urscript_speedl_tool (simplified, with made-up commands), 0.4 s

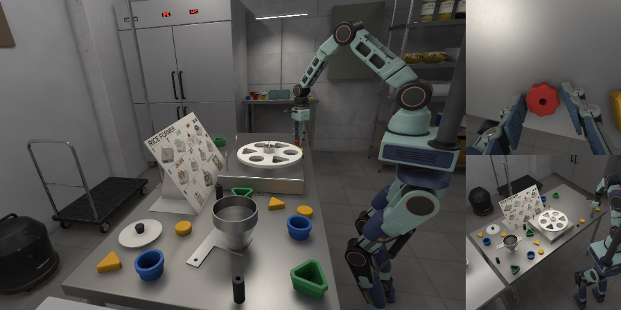R 356 476 1332, 0 100 -1, -30 0 95, 49. Base. Camera 502, -2 38 92, 100 6 0

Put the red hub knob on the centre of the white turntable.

speedl(in_tool([0.000, 0.000, 0.000, 0.00, 0.00, 0.00]), a=5)
rq_move(203)
set_base([0.000, 0.000, 0.000])
